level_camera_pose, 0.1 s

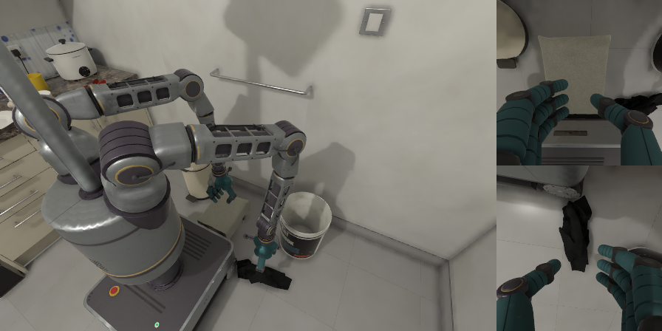R 49 1266 570, -1 100 0, 34 0 94, 84, tips 0 -58 232, 37 55 235, 0 55 235, -37 55 235. L -207 1183 939, -1 100 -1, 87 1 -49, 50, tips 0 41 232, 37 -37 235, 0 -37 235, -37 -37 235. Camera 1507, -2 69 72, 100 4 0
R512816392499600500534500594084t500500500i500500500m500500500r500500500 L448796485499600499587501451050t500500500i500500500m500500500r500500500

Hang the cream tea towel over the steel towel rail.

R512823392500600500534500594084 L448802484500600500587500451050
